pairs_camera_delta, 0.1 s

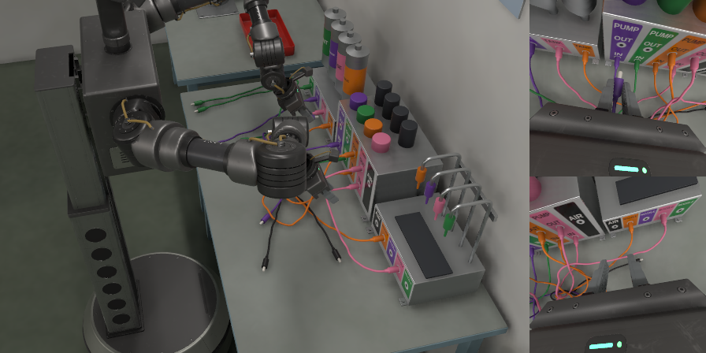R 177 44 1661, 56 49 67, 23 68 -69, 34. L 138 -189 1942, 56 53 64, 15 70 -70, 15. Base. Camera 1420, -1 -71 -70

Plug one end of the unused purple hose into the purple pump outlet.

R: position x=+0 y=+0 z=+0 rotation rx=-0.1 ry=+0.1 rz=-0.1 | L: position x=+43 y=+14 z=+24 rotation rx=+0.1 ry=-2.8 rz=-3.5 grip=-15 | base forward=+0 left=+0 turn_left=+0.0
